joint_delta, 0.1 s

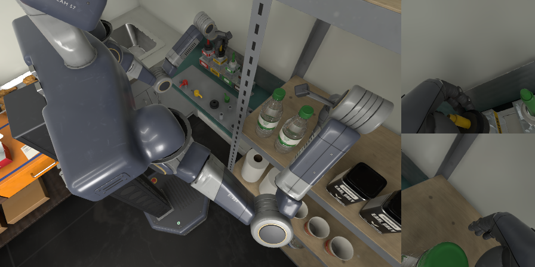R joints 63 70 -42 94 70 -99 -6, 492 -356 1230, 0 0 -100, 94 34 0, 96, tips 15 -12 123, 21 106 124, 4 106 125, -13 107 122, -28 104 102. L joints 9 36 -11 86 -7 -88 22, 596 249 1046, -1 -1 -100, -93 -38 1, 38, tips 16 -18 124, 23 -71 125, 6 -71 125, -10 -43 56, -22 -41 51. Torso joints 715. Base. Camera 59 -432 1744, 23 43 -87, 82 -57 -7

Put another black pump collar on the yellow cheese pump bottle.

R499500500499499501500500 L573506507486713529182485t501479496i499511497m500510497r500500500l500500500 B500500500
